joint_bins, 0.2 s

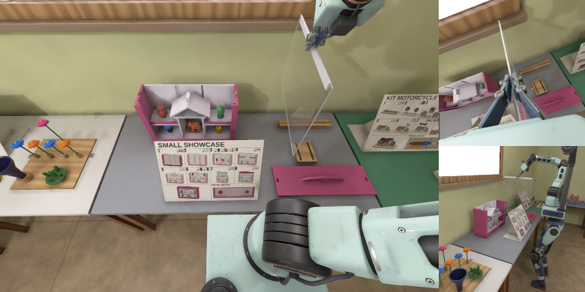R joints 104 43 124 113 122 -64 37, 491 -129 567, 60 -11 -79, -13 -99 4, 4. Torso joints 406. Base. Camera -9 134 810, 56 -1 -83, -1 -100 0

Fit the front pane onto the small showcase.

115 134 136 125 135 123 111 0 128 128 128 128
